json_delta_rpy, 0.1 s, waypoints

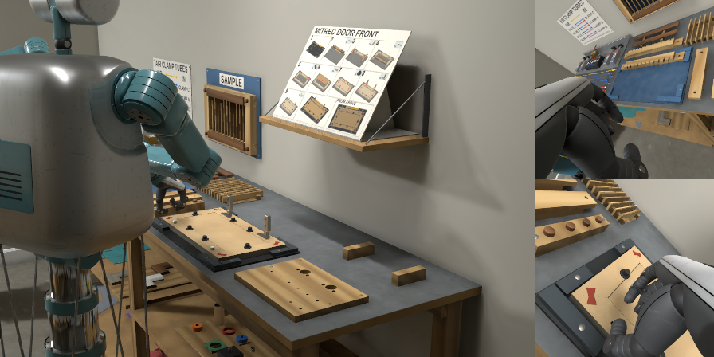R 465 51 35, 2 4 -100, 94 -33 0, 14, tips 17 26 107, 18 68 108, 6 43 74. L 382 382 316, 0 0 -100, -94 -35 0, 21, tips 16 -22 106, 17 -72 108, 7 -44 74. Base. Camera -1090 -1182 656, 84 49 -25, 50 -87 0

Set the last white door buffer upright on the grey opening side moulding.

{"right": {"position": {"x": -1.6, "y": -5.8, "z": 6.4}, "rotation": {"roll": 13.8, "pitch": -5.8, "yaw": -4.6}, "thumb": {"thumb_x": 0.0, "thumb_y": 0.1, "thumb_z": 0.1}, "index": {"index_x": 0.0, "index_y": -0.1, "index_z": 0.0}, "middle": {"middle_x": -0.1, "middle_y": 0.3, "middle_z": -0.5}}, "left": {"position": {"x": -0.1, "y": -0.5, "z": 0.4}, "rotation": {"roll": 0.0, "pitch": 0.1, "yaw": 0.5}, "thumb": {"thumb_x": 0.1, "thumb_y": 0.8, "thumb_z": 0.9}, "index": {"index_x": -0.1, "index_y": 0.0, "index_z": -0.1}, "middle": {"middle_x": 0.0, "middle_y": 0.0, "middle_z": -0.9}}, "base": {"forward": 0.1, "left": 0.0, "turn_left": 0.0}}
